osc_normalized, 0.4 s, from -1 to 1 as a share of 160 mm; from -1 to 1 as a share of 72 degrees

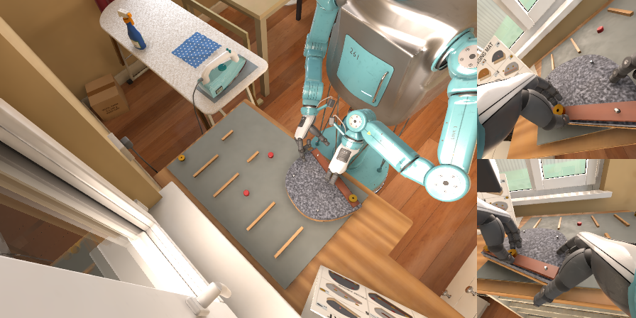R 363 61 56, -1 72 -69, 100 -2 -4, 67, tips 15 -12 123, 15 96 126, 6 44 75. L 373 173 69, 0 0 -100, -89 -46 -1, 32, tips 15 -23 124, 24 -71 125, 6 -70 125. Base. Camera 795 418 1043, -17 -45 -88, -83 55 -12

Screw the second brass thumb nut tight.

[0.000, 0.000, 0.000, 0.000, 0.000, 0.000, -0.37, 0.000, 0.000, 0.000, 0.000, -0.009, 0.000, 0.000, 0.000, 0.000, -0.004, 0.009, 0.009, -0.001, -0.001, -0.028, 0.75, 0.002, -0.068, -0.016, -0.006, 0.018, -0.005, 0.000, 0.031, -0.009, 0.000, 0.000, 0.000]
